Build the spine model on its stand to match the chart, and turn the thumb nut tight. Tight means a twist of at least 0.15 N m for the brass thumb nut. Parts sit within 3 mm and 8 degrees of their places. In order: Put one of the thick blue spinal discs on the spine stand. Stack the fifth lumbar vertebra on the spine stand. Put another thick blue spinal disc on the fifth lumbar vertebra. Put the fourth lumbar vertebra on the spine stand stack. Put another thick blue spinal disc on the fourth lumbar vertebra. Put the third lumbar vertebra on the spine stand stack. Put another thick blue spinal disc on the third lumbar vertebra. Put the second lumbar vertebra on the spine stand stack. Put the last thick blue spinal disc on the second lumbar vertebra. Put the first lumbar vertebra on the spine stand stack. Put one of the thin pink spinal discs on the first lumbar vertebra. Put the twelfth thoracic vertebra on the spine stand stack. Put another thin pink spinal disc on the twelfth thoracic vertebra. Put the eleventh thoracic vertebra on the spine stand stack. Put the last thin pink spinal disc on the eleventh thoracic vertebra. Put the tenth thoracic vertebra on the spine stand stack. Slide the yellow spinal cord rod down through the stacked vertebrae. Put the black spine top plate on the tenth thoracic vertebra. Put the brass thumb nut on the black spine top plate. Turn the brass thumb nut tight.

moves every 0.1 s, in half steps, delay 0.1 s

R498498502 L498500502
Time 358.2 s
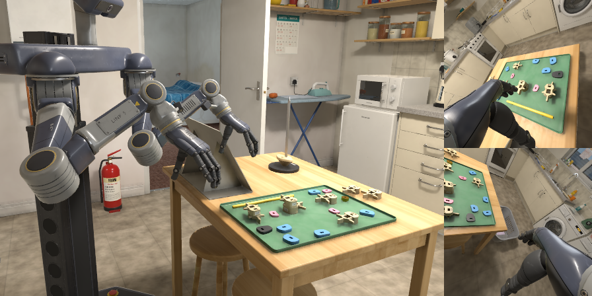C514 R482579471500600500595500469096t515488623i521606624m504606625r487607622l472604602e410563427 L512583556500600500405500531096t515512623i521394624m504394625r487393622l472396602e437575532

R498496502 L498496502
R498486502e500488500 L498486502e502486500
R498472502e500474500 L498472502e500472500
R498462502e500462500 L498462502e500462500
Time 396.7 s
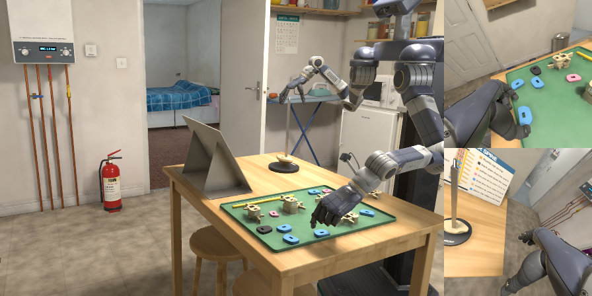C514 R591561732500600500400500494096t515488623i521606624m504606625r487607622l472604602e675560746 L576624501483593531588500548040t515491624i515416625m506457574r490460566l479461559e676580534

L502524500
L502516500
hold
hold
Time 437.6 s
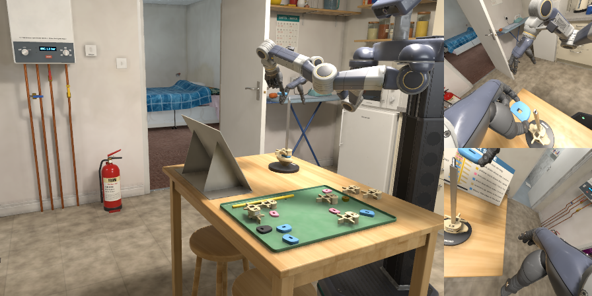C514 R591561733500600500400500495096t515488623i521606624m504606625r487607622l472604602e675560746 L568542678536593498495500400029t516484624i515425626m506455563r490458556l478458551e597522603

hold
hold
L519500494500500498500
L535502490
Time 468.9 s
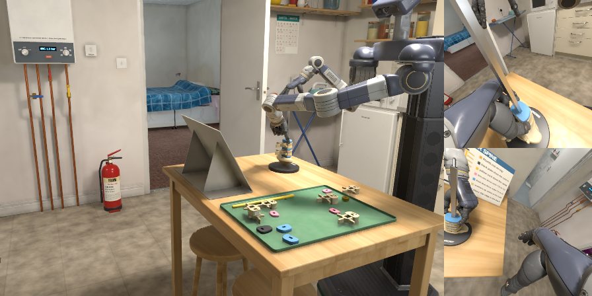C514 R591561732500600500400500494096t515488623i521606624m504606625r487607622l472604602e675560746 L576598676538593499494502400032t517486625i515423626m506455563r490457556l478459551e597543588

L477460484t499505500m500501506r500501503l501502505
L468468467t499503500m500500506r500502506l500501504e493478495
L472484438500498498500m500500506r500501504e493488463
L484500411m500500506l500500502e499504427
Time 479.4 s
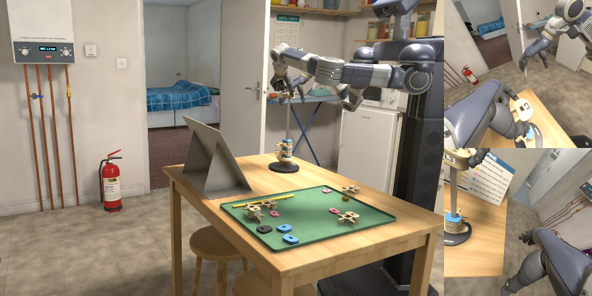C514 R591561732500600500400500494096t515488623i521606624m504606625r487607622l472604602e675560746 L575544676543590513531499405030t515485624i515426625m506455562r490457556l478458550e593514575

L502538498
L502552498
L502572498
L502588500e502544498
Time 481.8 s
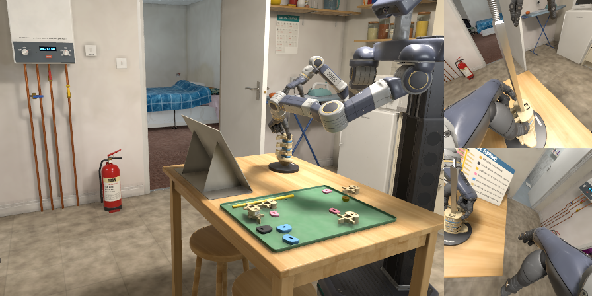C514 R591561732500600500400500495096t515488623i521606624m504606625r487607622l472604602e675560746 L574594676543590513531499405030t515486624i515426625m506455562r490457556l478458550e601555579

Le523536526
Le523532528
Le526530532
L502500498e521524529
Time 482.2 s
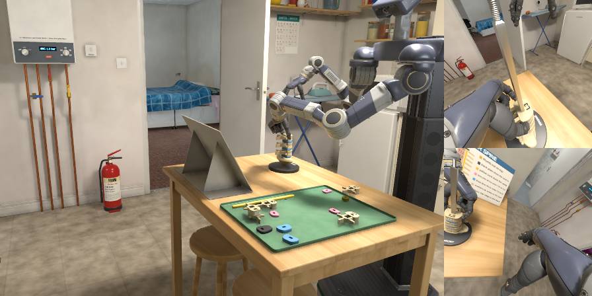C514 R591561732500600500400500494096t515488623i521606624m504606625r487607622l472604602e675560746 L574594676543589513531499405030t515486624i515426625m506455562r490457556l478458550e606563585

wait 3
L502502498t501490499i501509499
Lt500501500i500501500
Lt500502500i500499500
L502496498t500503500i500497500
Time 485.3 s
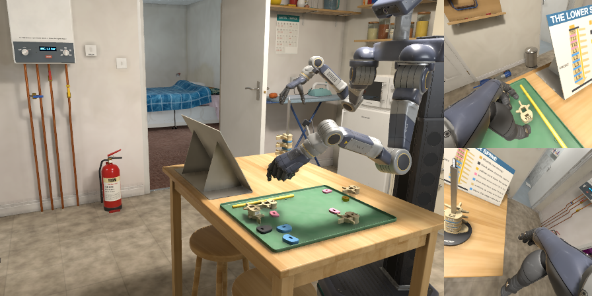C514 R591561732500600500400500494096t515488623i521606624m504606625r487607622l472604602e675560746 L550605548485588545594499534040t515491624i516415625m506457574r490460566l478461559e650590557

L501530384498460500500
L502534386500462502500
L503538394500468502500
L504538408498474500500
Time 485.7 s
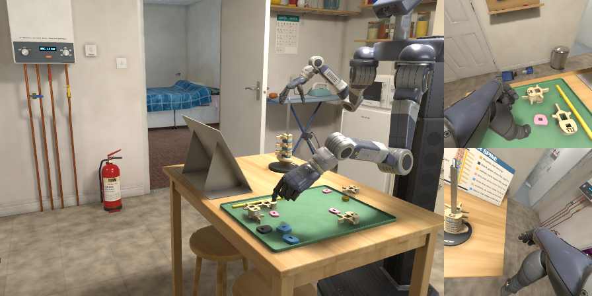C514 R591561732500600500400500494096t515488623i521606624m504606625r487607622l472604602e675560746 L549613522472588539580500560040t515491624i516415625m506457574r490460566l478461559e651589555

L503534436498484500500
L502530465500492500500
L501516486
hold
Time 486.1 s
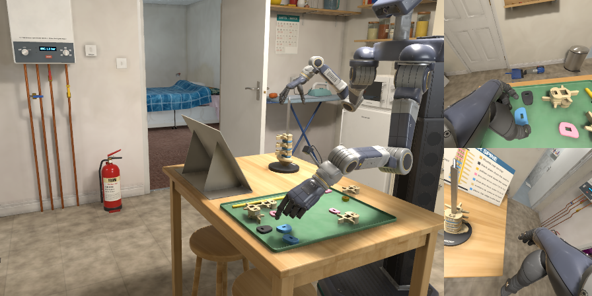C514 R591561732500600500400500494096t515488623i521606624m504606625r487607622l472604602e675560746 L549620510468588535573499568040t515491624i516415625m506457574r490460566l478461559e649588552

L502498500
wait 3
L500500502
L499500504
hold
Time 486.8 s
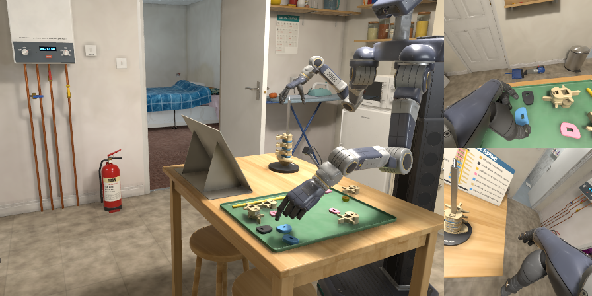C514 R591561732500600500400500494096t515488623i521606624m504606625r487607622l472604602e675560746 L549620510468588535573500568040t515491624i516415625m506457574r490460566l478461559e649588552

hold
hold
L502516498498500500500
L502532498498498500500
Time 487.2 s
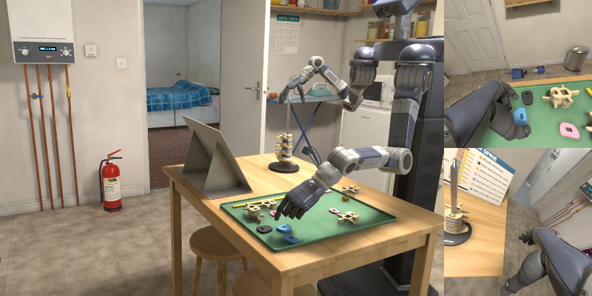C514 R591561732500600500400500494096t515488623i521606624m504606625r487607622l472604602e675560746 L549621510468588535573500568040t515491624i516415625m506457574r490460566l478461559e649588553

L500538500
L500534500
L502526500
L502514500
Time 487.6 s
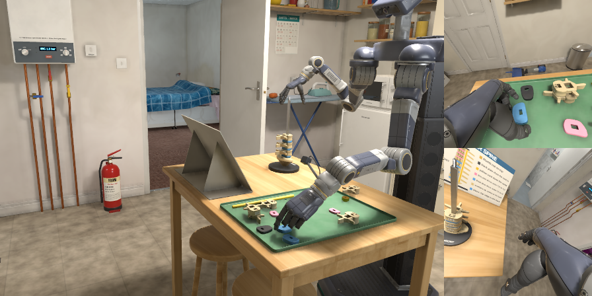C514 R591561732500600500400500494096t515488623i521606624m504606625r487607622l472604602e675560746 L549629510468588534573500568040t515491624i516415625m506457574r490460566l478461559e649589554

L502506500
hold
hold
hold
L502502500
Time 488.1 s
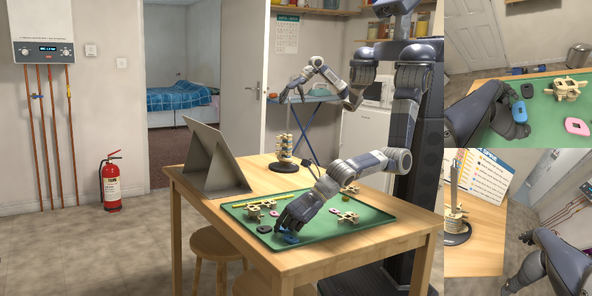C514 R591561732500600500400500494096t515488623i521606624m504606625r487607622l472604602e675560746 L549630510468588534573500568040t515491624i516415625m506457574r490460566l478461559e649589554

L502504500
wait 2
L500500500t499497500i499504500
L500498500t499496500i499505500
hold
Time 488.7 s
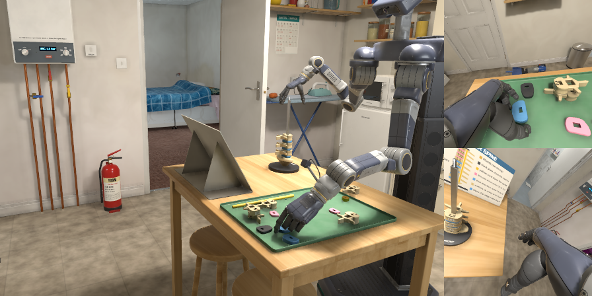C514 R591561732500600500400500494096t515488623i521606624m504606625r487607622l472604602e675560746 L549631510468588534573500569040t516491624i515416625m506457574r490460566l478461559e649589554

L502498500t499496500i500505500
Lt500497500i501505500
Lt500497500i501505500
Lt500496500i500505500
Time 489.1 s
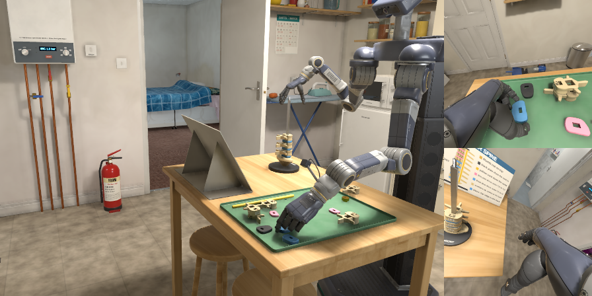C514 R591561732500600500400500494096t515488623i521606624m504606625r487607622l472604602e675560746 L549631510468588534573500568032t515487625i515423625m506457574r490460566l478461559e649589554

Lt500501500i499500500
Lt500496500i500504500
Lt500492499i501508499m500500497r500500498l501499498
Lt501488498i502511498r500500497
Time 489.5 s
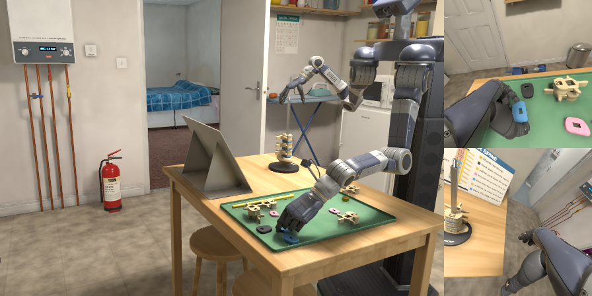C514 R591561732500600500400500494096t515488623i521606624m504606625r487607622l472604602e675560746 L549631510468588534573500568030t515486625i515425626m506457574r490460566l478461559e649589554

Lm500500497l501500497
Lt500487498i501513498m500500497r500500497l500500498
L502494500i501512498m500500497r500500497l500500498
L502476500m500500497l500500498
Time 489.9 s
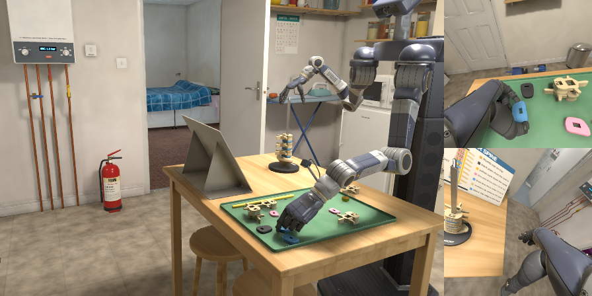C514 R591561732500600500400500494096t515488623i521606624m504606625r487607622l472604602e675560746 L549631510468588534573500568028t515485624i515426625m506457570r490460562l479460556e649589554

L502458500500502500500t501487499m500500497r500500497l501499498
L506442501500514500500e500492480
L513436506500528500500m500500497r500499497l500499498
L522448510500542500500
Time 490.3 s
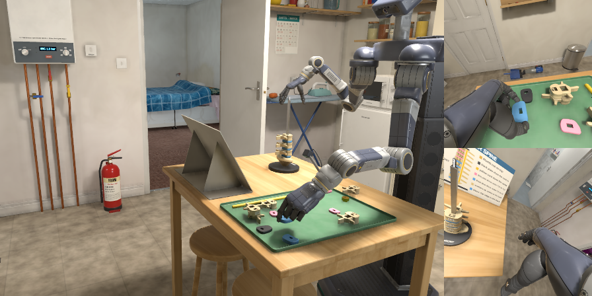C514 R591561732500600500400500494096t515488623i521606624m504606625r487607622l472604602e675560746 L550621510470588536578500563028t515484624i515426625m506457566r490460559l479459554e649588552

L528466517500552500500
L532482519500556500500m500499498r499499498l500499498
L534492520502556500500
L536500520502556500500
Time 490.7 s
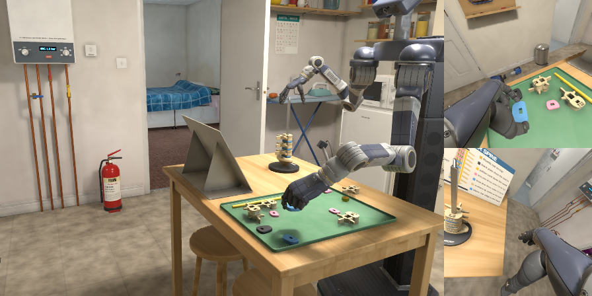C514 R591561732500600500400500494096t515488623i521606624m504606625r487607622l472604602e675560746 L557614514487589544596500528029t515484625i515426625m506456564r490459557l478459552e648585545

L535508522500558500500m500499499r500498499
L532520521500556500500
L528534517500552500500
L518550511500540500500
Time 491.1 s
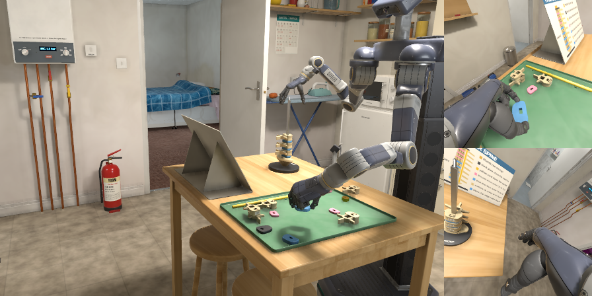C514 R591561732500600500400500494096t515488623i521606624m504606625r487607622l472604602e675560746 L564618519507588546599500486029t515484625i515426625m506455563r490457556l478458551e645580539

L511560506500524500500
L505552503500510500500
L502534502
L502516500
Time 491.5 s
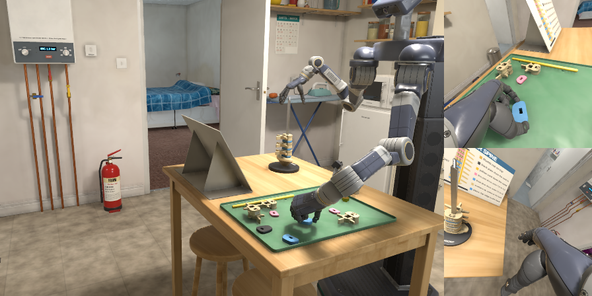C514 R591561732500600500400500494096t515488623i521606624m504606625r487607622l472604602e675560746 L566629520514588545595500470029t515484625i515426625m506455562r490457556l478458551e641576536

L502504500
hold
hold
L502500500t501494499i500506499
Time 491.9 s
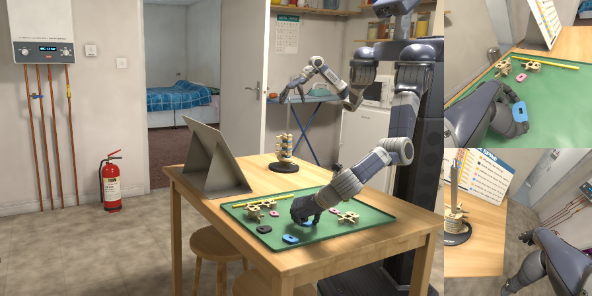C514 R591561732500600500400500494096t515488623i521606624m504606625r487607622l472604602e675560746 L567631520514588545596500470029t515484625i515426625m506455562r490457556l478458551e640576536

Lt499500500i500501500
Lt500502500i500498500
L502494500t500503500i501497500
L502476500t500503500i500496500
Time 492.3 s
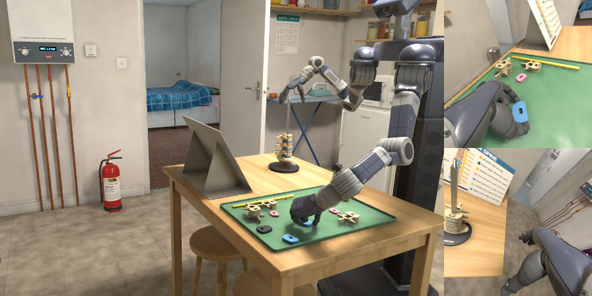C514 R591561732500600500400500494096t515488623i521606624m504606625r487607622l472604602e675560746 L567631520514588545596500470032t515486625i515424625m506455562r490457556l478458551e640576536

L502460502500498500500t500507500i500492500m500501503r500501502l500501501
L502462502500480500500t500505500m500501506r500504504l500500503
L504472501500460500500t500503500r500501505l500501503
L508480499500450500500m500500506r500501503l501502506e553544543
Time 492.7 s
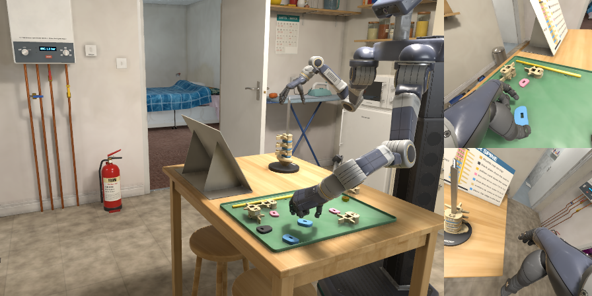C514 R591561732500600500400500494096t515488623i521606624m504606625r487607622l472604602e675560746 L566624520509589546598500481041t515492625i515416625m506456567r490459558l478459553e643578538

L506486499500446500500m500500506r500499505
L504488501500444502500t500499500l500500503
L504488501500442502500l500500502
L506490501500442500500m500500501r500500502
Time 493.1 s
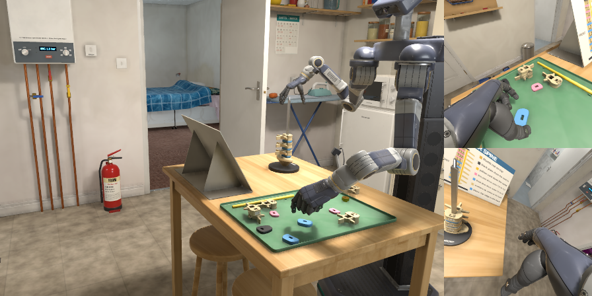C514 R591561732500600500400500494096t515488623i521606624m504606625r487607622l472604602e675560746 L567621520489589545597500523041t515492625i515416625m506456573r490459564l478460558e654588549

L507490503500444500500
L505490503500444500500
L505490503500442500500m500500501r500501501l501500501
L505492503500442500500
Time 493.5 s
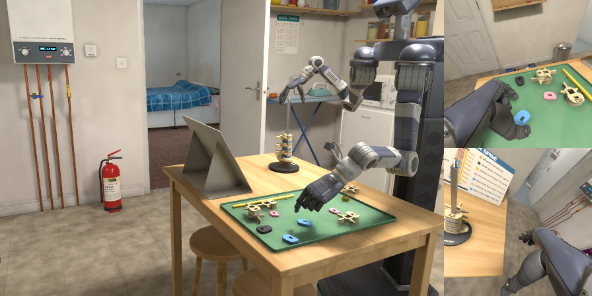C514 R591561732500600500400500494096t515488623i521606624m504606625r487607622l472604602e675560746 L567618520471589536578500562041t515491625i515416625m506456574r490459565l478461559e661593563

L505492503500444502500
L503492504502444502500
L503492504502442500500
L503492504500442498500
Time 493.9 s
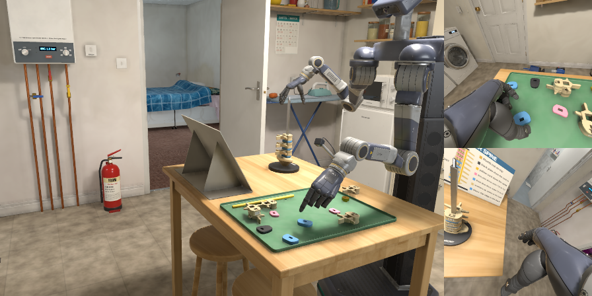C514 R591561732500600500400500494096t515488623i521606624m504606625r487607622l472604602e675560746 L567617521458588521544500590041t515491625i515416625m506456574r490460566l479461560e665595572

L503492504500444500500
L505490503500444500500
L504492501500446500500
L502496502500452502500
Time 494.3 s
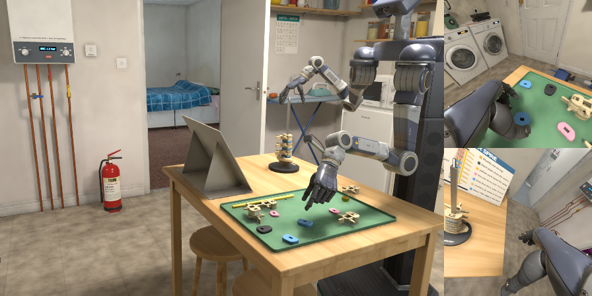C514 R591561732500600500400500494096t515488623i521606624m504606625r487607622l472604602e675560746 L567615521453588501503500600041t515491625i515416625m506456574r490460566l479461560e664595573

L502500502500456500500
L502504502500452500500
L501508504500448500500e452488472
L501510504500446500500
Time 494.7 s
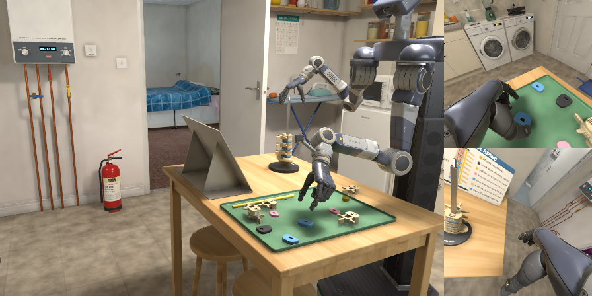C514 R591561732500600500400500494096t515488623i521606624m504606625r487607622l472604602e675560746 L568615521456588484467501594041t515491625i515416625m506456574r490460566l479461560e657594569

L500510502500444500500
L498510502500446500500
L498510502502454502500
L500512502502468502500
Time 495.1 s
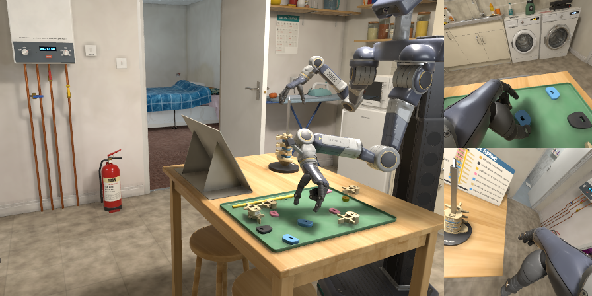C514 R591561732500600500400500494096t515488623i521606624m504606625r487607622l472604602e675560746 L567618521466588467432501573041t515491625i515416625m506456574r490460566l479461560e644590564

L502512500500480500500
hold
L502502498502498500500
hold
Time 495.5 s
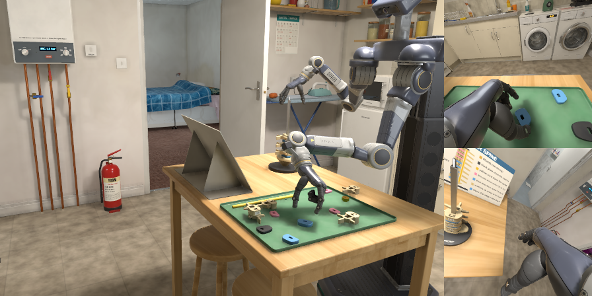C514 R591561732500600500400500494096t515488623i521606624m504606625r487607622l472604602e675560746 L568620521470588463423501564041t515491625i515416625m506456574r490460566l479461560e638587564

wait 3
L502500498
hold
hold
L502500498
hold
hold
L502518500500498502500
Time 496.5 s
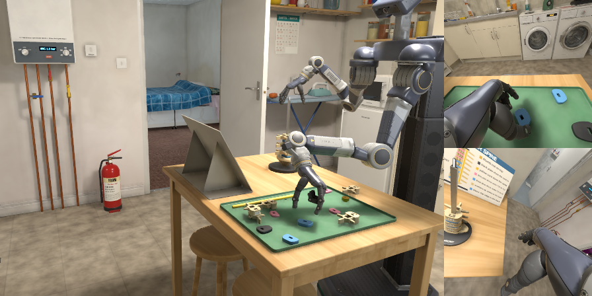C514 R591561732500600500400500494096t515488623i521606624m504606625r487607622l472604602e675560746 L567620521470588464423500564041t515491625i515416625m506456574r490460566l479461560e638587564

L502536500
L504540501500498500500
L502536502
L502528500
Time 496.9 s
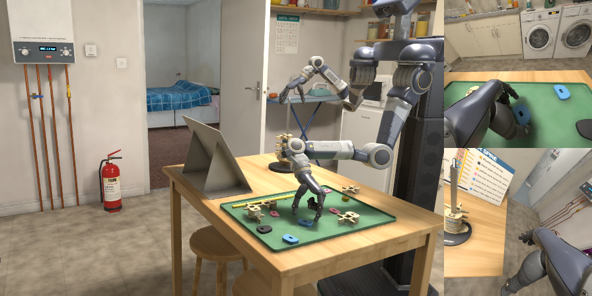C514 R591561732500600500400500494096t515488623i521606624m504606625r487607622l472604602e675560746 L568627521471588463422500562041t515491625i515416625m506456574r490460566l479461560e638588565

L502516500
L502508500
hold
hold
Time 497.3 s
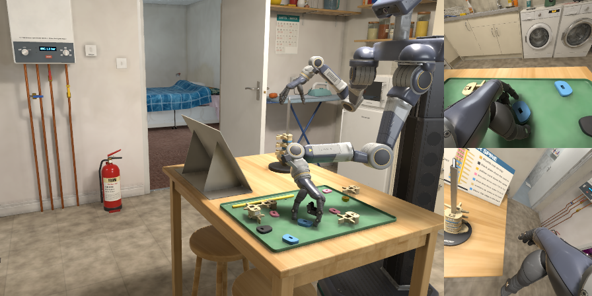C514 R591561732500600500400500494096t515488623i521606624m504606625r487607622l472604602e675560746 L568630521470588463422500563041t515491625i515416625m506456574r490460566l479461560e638588565

hold
L502502498
L502504498
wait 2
L502500500t500496500i500505500
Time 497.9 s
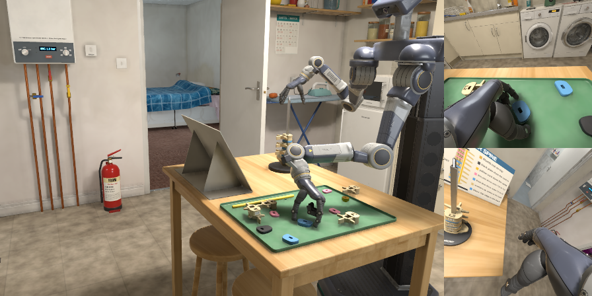C514 R591561732500600500400500494096t515488623i521606624m504606625r487607622l472604602e675560746 L568631521470588463422500563041t515491625i515416625m506456574r490460566l479461560e638588565

L502498500
Li500505500
Lt500496500i500505500
Li500505500
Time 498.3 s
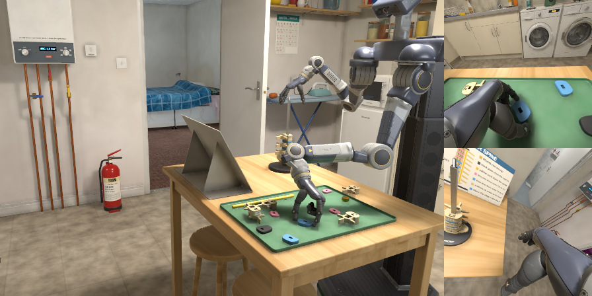C514 R591561732500600500400500494096t515488623i521606624m504606625r487607622l472604602e675560746 L568631521470588463422500563035t515488625i515421625m506456574r490460566l479461560e638588565

Lt500497500i500505500
Lt500496500i500505500
Lt500499500i500502500
Lt500494499i500506499m500500498r500500499l500500499
Lt501489498i501510498m500500497r500500497l500500497
Lt501488498i501511498m500500497
